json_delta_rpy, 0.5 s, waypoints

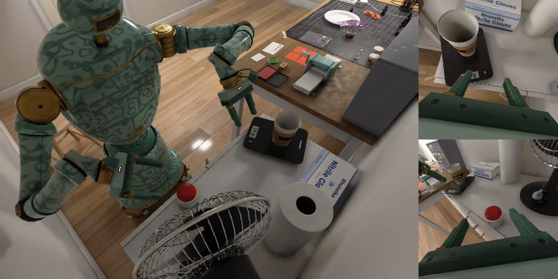R 520 -133 129, 58 67 -47, 75 -66 0, 91. L 555 225 132, 57 -2 -82, -4 -100 0, 70. Camera 851 -253 709, -44 44 -79, 73 69 -2

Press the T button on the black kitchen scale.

{"right": {"position": {"x": 0.1, "y": 0.0, "z": -0.2}, "rotation": {"roll": -0.1, "pitch": -0.1, "yaw": -0.1}}, "left": {"position": {"x": -26.0, "y": 1.4, "z": 30.3}, "rotation": {"roll": 0.0, "pitch": -0.1, "yaw": 0.1}, "grip": 0.81}}
